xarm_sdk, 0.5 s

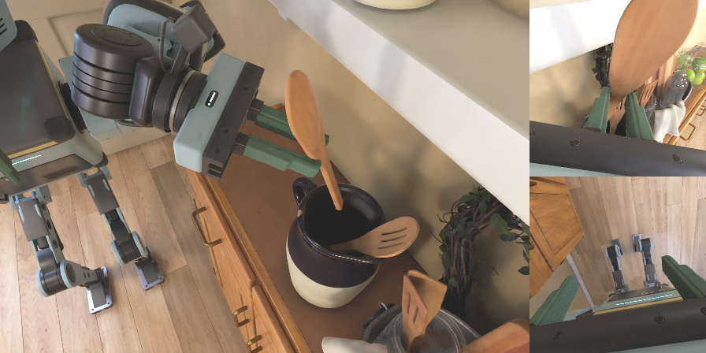R 387 32 185, -7 0 -100, 0 -100 0, 110. L 670 429 335, 65 70 -28, 66 -71 -25, 20. Camera 862 281 590, -56 28 -78, 46 89 -1
right.set_servo_cartesian([386.8, 32.5, 185.3, 180.0, 4.2, 0.1])
right.set_gripper_position(850)
left.set_servo_cartesian([669.9, 429.2, 334.7, -138.0, -68.0, 2.9])
left.set_gripper_position(158)

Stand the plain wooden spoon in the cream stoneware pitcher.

right.set_servo_cartesian([386.8, 32.6, 185.3, 180.0, 4.3, 0.1])
left.set_servo_cartesian([688.9, 477.7, 251.5, -152.5, -60.9, 16.0])
left.set_gripper_position(0)
